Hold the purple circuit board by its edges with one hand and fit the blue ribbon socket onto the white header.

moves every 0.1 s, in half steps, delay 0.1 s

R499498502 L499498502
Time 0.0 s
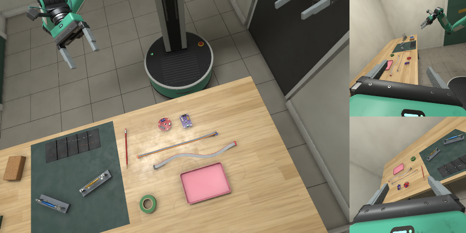C569 R407628352540544420412544480110e334669437 L573619379413524457469542585110e628650484

R499502502 L499502502
R499512502e501514498 L499512502e499516497
R499526502e501530498 L498526503e499530497
R499540502e500542500 L499540502e499542497
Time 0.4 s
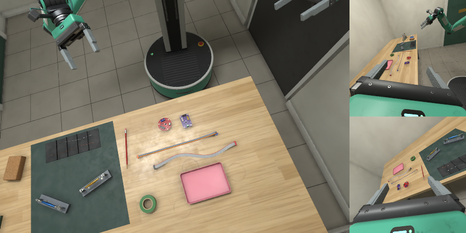C569 R407631352540544420412544480110e334672437 L573623379413524457469541585110e627653484

R499550502e501548506 L499548502e498546499
R498550503e501550506 L499550502e497548501
R500544504e502546501 L498544503e498546499
R501540503e501542498 L500540504e499544497
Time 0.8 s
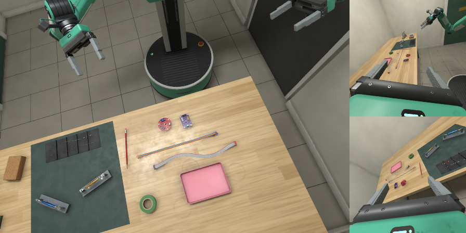C569 R407641352540544420412544480110e334682438 L573633379413524457469542585110e627663485

R499540502e501542498 L501540503e499542497
R499540502e501542498 L499540502e499542497
R499542502e501542498 L499540502e499542497
R499540502e499542497 L499538502e499544497
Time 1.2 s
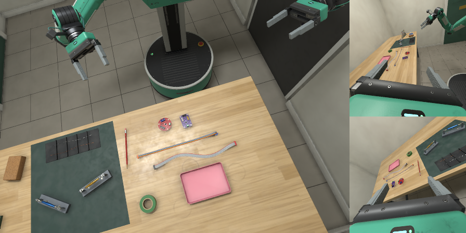C569 R407650352540544420412544480110e335691438 L573641379413524457469542585110e627671485

R499540502e499542497 L499540502e500544496
R499540502e501544498 L499542502e499546497
R499540502e501542498 L499540502e499544497
R499538502e500540496 L499536502e500542496
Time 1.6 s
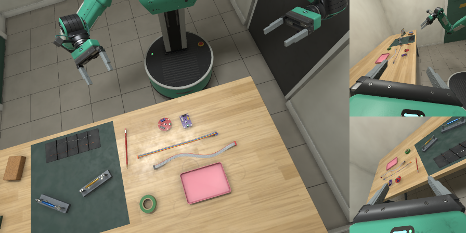C569 R407658352540544420412544480110e335700438 L573650379413524457469542585110e627680485

R499530502e499536490 L499528502e500540493
R499516502e499522490 L501516503e500526493
hold
L498498503
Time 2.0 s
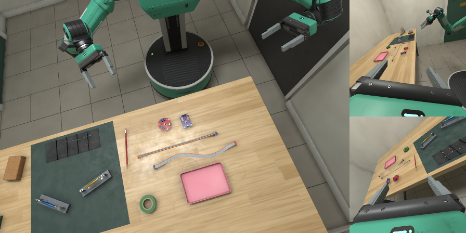C569 R407663351540544420412544480110e334704437 L573654379413524457469541585110e628686484

hold
L499500502
hold
R509502489502502501460
R527506468502506504460
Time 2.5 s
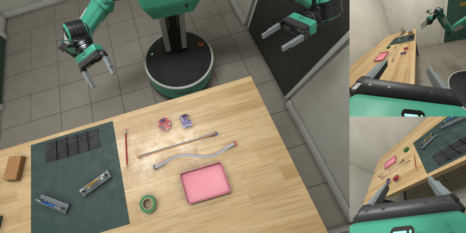C569 R407663351540544420412544480110e335704436 L573654379413524457469541585110e628685484

R554512449505512508460
R577516437507518511460
R593516438510522514462
R603514445511524516500
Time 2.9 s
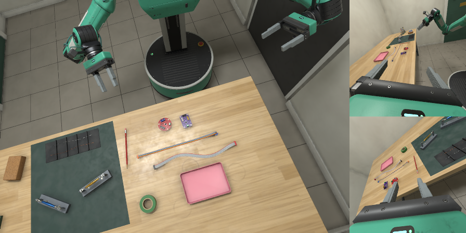C569 R419666340529550418408539491032e348702415 L573654379413524457469541585110e628685484

R607512454513526517500e620466384
R609512462513528517500e600430393
R608512467512530519500e588400402
R608514471512530519500e589386412
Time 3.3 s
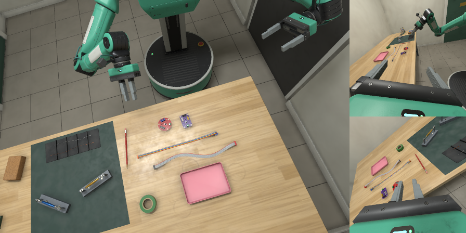C569 R442669330507560420405527513026e369689392 L573655379413524457469541585110e628685484

R609512474513528517500e600382424
R609514477511528516500e610382437
R610516479511526516500e625386451
R611516482511524516500e635392467
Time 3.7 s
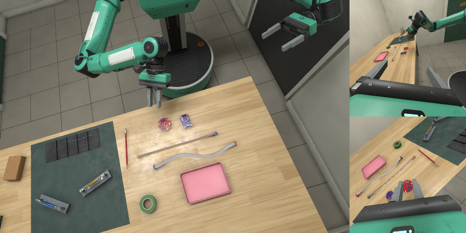C569 R462672324485565426406514532026e385670381 L573655379413524457469541585110e628685484

R612516483510522514500e639396481 Le499502497
R614518484508520510500e648398498
R617520484506514506500e648418513
R618522485e638466521
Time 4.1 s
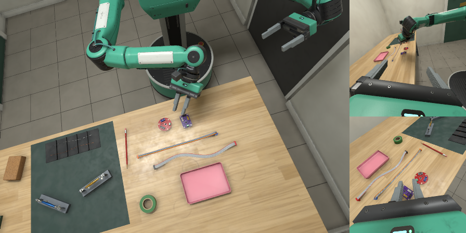C569 R489676319464567435413501549026e421644377 L573655379413524457469541585110e628685484

R620528486e634506528
R618538485e637524537
R608546483
R592550482
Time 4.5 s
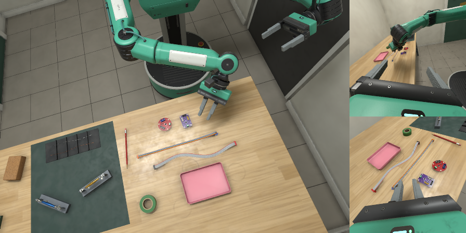C569 R513682315462568437414500551026e449646384 L573655379413524457469541585110e628685484

R563550483
R530542486
R508528491
hold
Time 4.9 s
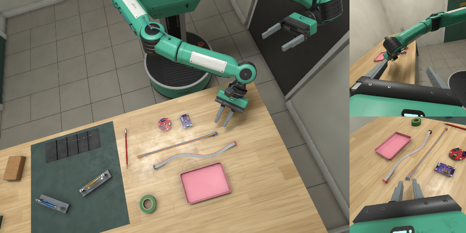C569 R523691311463568437414500550026e461651389 L573655379413524457469541585110e628685484

R499504502
hold
R498500503
R498500503
hold
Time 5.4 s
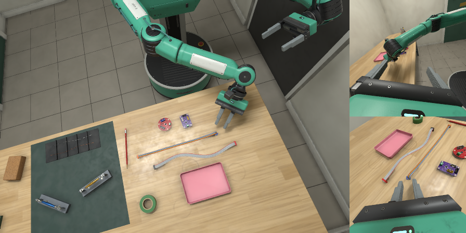C569 R524693310464568437413500550026e461651389 L573655379413524457469541585110e628685484

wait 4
R495496504
hold
R495496504
hold
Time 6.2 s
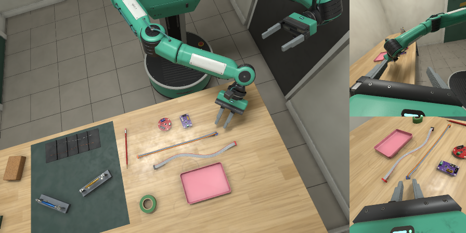C569 R523692311464568437413500550026e460651389 L573655379413524457469541585110e628685484

hold
R495508497492502505500
R494520491485504509500
R490528486481506512500
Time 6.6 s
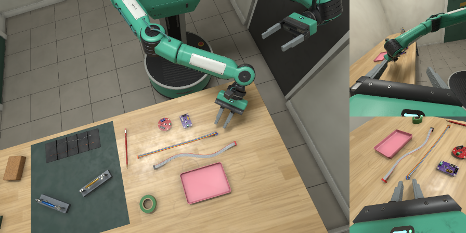C569 R523693310463567436413500550026e461652389 L573654379413524457469542585110e628685484

R486524482479506511500
R482514479486504508500
R485506483493502503500
R489502488
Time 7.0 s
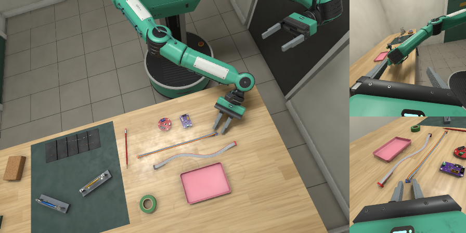C569 R521698306455555430416500554026e465657392 L573655379413524457469541585110e628685484

R491502492
hold
hold
R496496502500500500495
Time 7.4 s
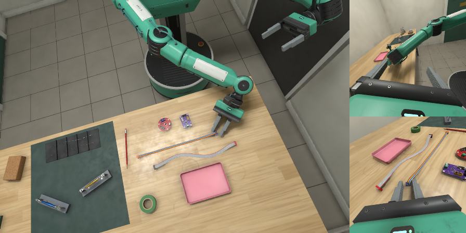C569 R520699304455555429416500554026e465657392 L573655379413524457469542585110e628685484

hold
hold
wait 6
R496500502500500500479
hold
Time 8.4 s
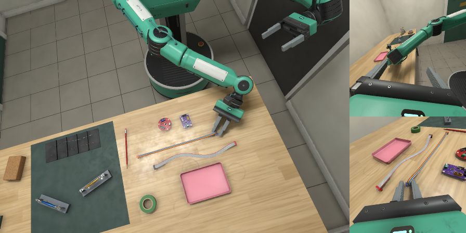C569 R520699304455555429416500554021e465657392 L573655379413524457469541585110e628685484

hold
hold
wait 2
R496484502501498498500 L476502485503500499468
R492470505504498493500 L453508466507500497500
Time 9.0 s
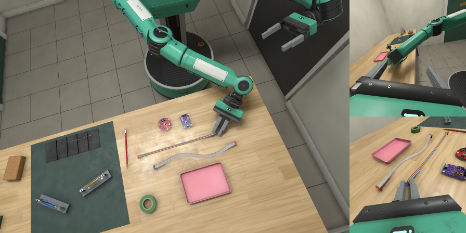C569 R520699304455555429416500554013e465657392 L573655379413524457469541585110e628685484

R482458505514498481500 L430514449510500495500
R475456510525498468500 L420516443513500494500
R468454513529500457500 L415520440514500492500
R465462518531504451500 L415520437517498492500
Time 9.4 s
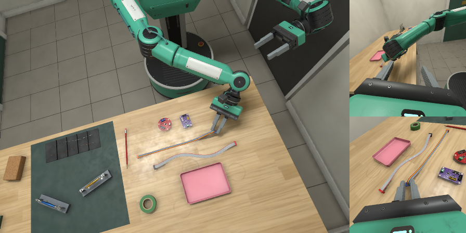C569 R517692305463566434415505552015e455651386 L561658369414529459470536588078e624687471

R462470519532508449500 L416522438518498490500
R462476519535510449500 L416522438520498491500
R462482516536512450500 L416524438520498491500
R461486518537514452500 L416524438519496488500
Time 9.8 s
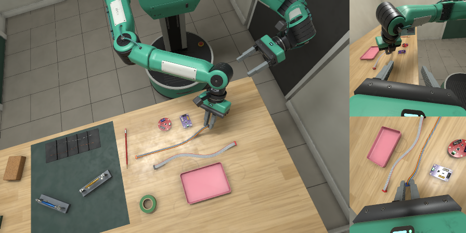C569 R509685309492589455424524561013e430650378 L541663355416541463472525593078e614686448

R461490518538514455500 L418526439519496488500
R459492519541516457500 L417528441519496488500
R459494519544518459500 L419530442518496490500
R458498521546518461500 L419530442518496490500
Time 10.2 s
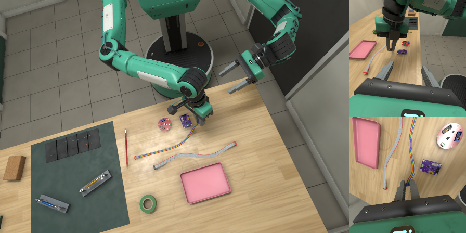C569 R501683312518596480441527576013e417656376 L524669342421552468471514595078e603683431

R457502520547518463500 L419534442518496490500
R451506521546518468500 L417538443515496491500
R447514524548520473500 L419542444513494491500
R444522526542522479500 L423544449511494493500
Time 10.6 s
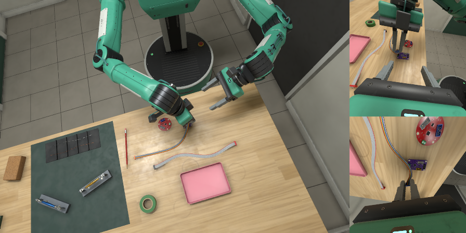C569 R492684316542591507457513589013e406665377 L507677329425560474470504595078e588680417

R453534522528518489500 L432548457508496495500e436498460
R463540517513510499500 L445548468502498497500e448502470
R483532513 L465536480
R493522507 L479524492500500500500
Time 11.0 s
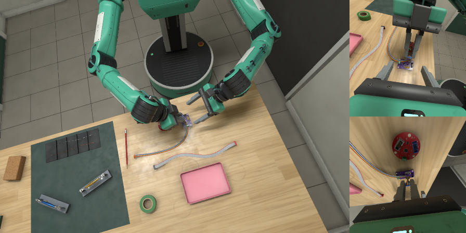C569 R484690320549585517468500595013e399672378 L495686321427564475468500595078e578680412

R499510502 L492512497
L497504501
hold
hold
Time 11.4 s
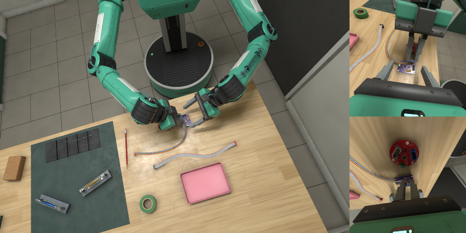C569 R483694320549586517468500595013e398673379 L492690320427564476468500595078e576681411

hold
hold
hold
R503498502 L501496503
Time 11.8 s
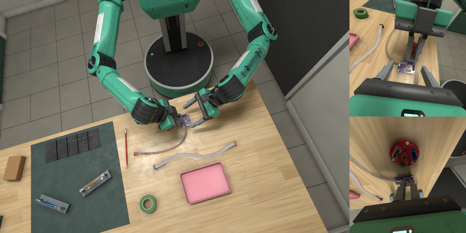C569 R483694320549586517468500595013e398673379 L492690320427564476468500595078e576681411

hold
L500496504
hold
L501498503
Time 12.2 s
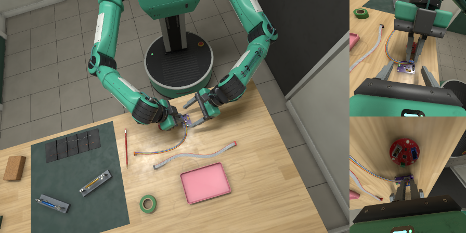C569 R483694320549586517468500595013e398673379 L492689320427564476468500595078e576681411

hold
hold
hold
hold
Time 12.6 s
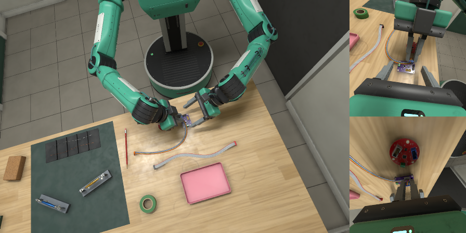C569 R483694320549586517468500595013e398673379 L492690320427564476468500595078e576681411

hold
hold
hold
hold
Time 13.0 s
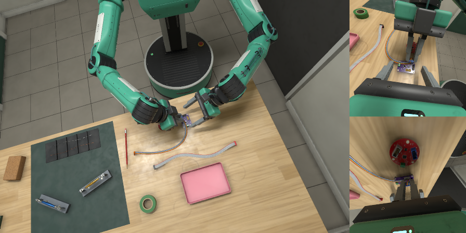C569 R483694320549586517468500595013e398673379 L492690320427564476468500595078e576681411

hold
hold
hold
hold
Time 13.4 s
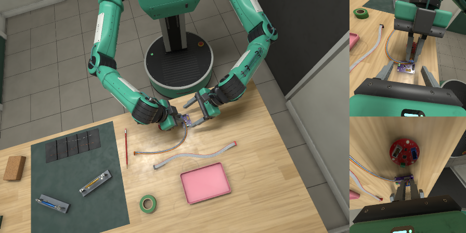C569 R483694320549586517468500595013e398673379 L492690320427564476468500595078e576681411

hold
hold
L497508501
L496520500499498502500
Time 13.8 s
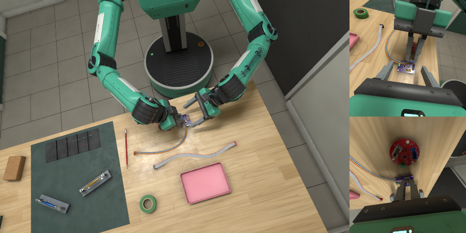C569 R483694320549586517468500595013e398673379 L492690320427564476468500595078e576681411

L494530498
L496530500499498502500
L494524501
L494520501
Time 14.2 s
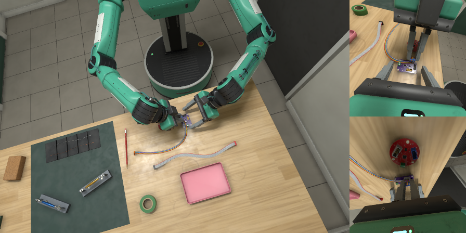C569 R483694320549586517468500595013e398673379 L491696320427564474467500594078e575685412

L496512500
L497506501
hold
L501500503500500500474
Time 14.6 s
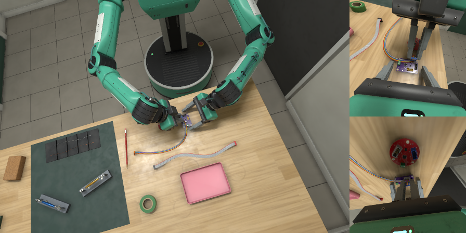C569 R483694320549586517468500595013e398673379 L490698319427563474467500594078e575686412

hold
hold
hold
hold
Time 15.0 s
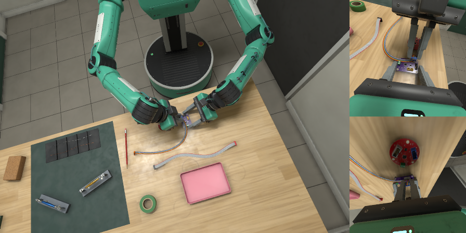C569 R483694320549586517468500595013e398673379 L490699319427563474467500594059e575686412

hold
R494492501 L501498503498498499490
R489488498
R482488495496500502500 L499498502500500500500
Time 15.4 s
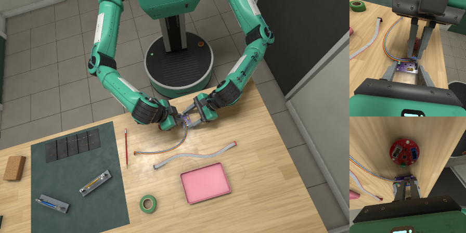C569 R483693320549586517468500595013e398673379 L491699319427564474466500594058e575687412

R476494492 L499498502
R475504491498500503500e496504502
R481510493498502503500
R488512497
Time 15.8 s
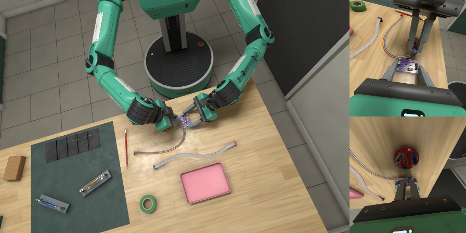C569 R478693318547587515468501595013e396673379 L490699319427564474466500594058e575687412

R496510500
R499506502
hold
hold
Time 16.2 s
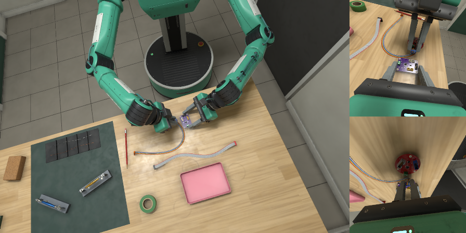C569 R477695318547587514468501595013e395674379 L490699319427564474466500594058e575687412

hold
hold
hold
hold
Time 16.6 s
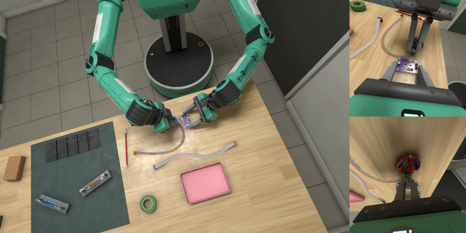C569 R477695318547587514468501595013e395674379 L490699319427564474466500594058e575687412

hold
hold
hold
hold
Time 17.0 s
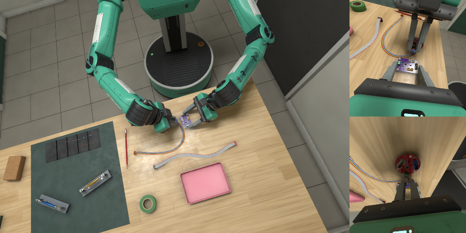C569 R477695318547587514468501595013e395674379 L490699319427564474466500594058e575687412

hold
R506500506
R512500507
R518502509499498502500
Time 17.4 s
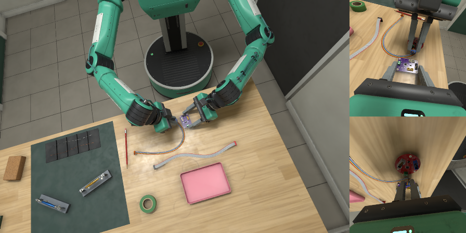C569 R478695318547587514468501595013e396674379 L490699319427564474466500594058e575687412

R521500508
R520498510
R516498508
R510498506
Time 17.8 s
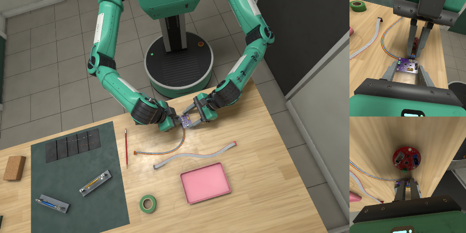C569 R482695319546588514468501595013e398674379 L491699319427564474466500594058e575687412

R507498504
hold
hold
hold
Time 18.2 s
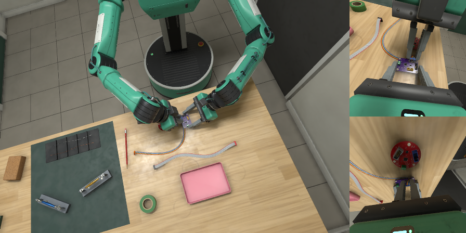C569 R483695320546588514468501595013e398674379 L490699319427564474466500594058e575687412

hold
hold
hold
hold
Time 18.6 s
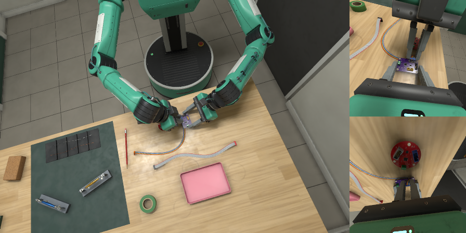C569 R483695320546588514468502595013e398674379 L491699319427564474466500594058e575687412

hold
hold
hold
hold
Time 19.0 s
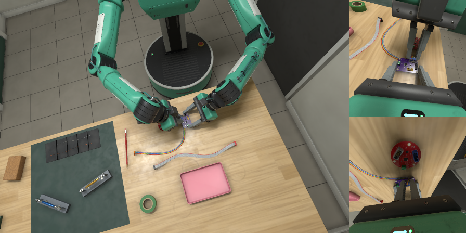C569 R483695320546588514468502595013e398674379 L491699319427564474466500594058e575687412

R501504503
R501508503
R501514503
R501514503
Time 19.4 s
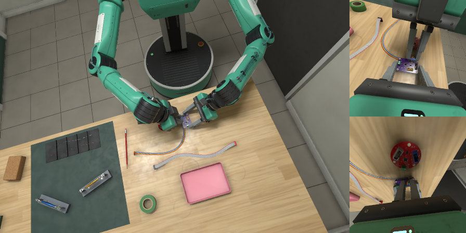C569 R483696320546588514468502595013e398674379 L491699319427564474466500594058e575687412

R501516503
R501516503
R501518503
R501518503
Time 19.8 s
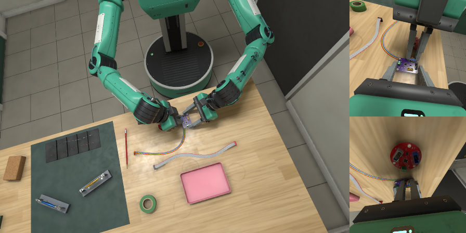C569 R483697320547587514467502595013e398675379 L491699320427564474466500594058e575687412

R501516503
R501518503
R501520503
R501520503501500503500
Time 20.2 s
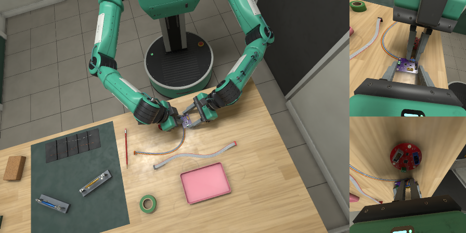C569 R483697320547587514467502595013e398675379 L491699320427564474466500594058e575687412

hold
hold
hold
hold
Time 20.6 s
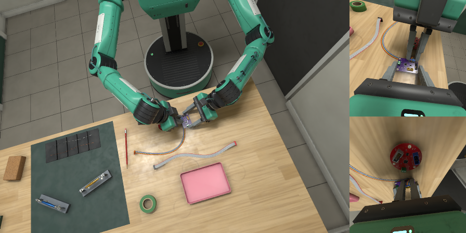C569 R483697320548587515467502594013e398675379 L491699320427564474466500594058e575687412

hold
hold
hold
hold
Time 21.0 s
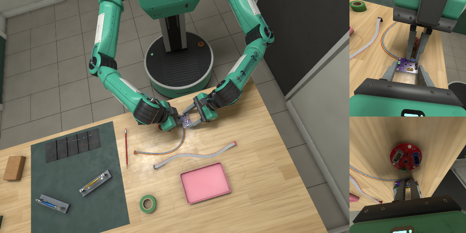C569 R483697320548587515467502594013e398675379 L491699320427564474466500594058e575687412

hold
hold
hold
hold
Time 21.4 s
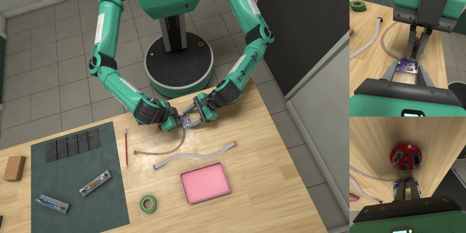C569 R483697320548587515467502594013e398675379 L491699320427564474466500594058e575687412

R501514503
R501506503
R501502503
R501498503
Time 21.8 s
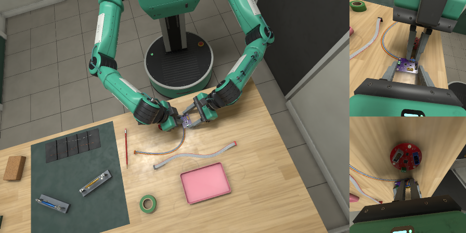C569 R483697320547587515467502594013e398675379 L491699320427564474466500594058e575687412

R501496503
hold
hold
hold
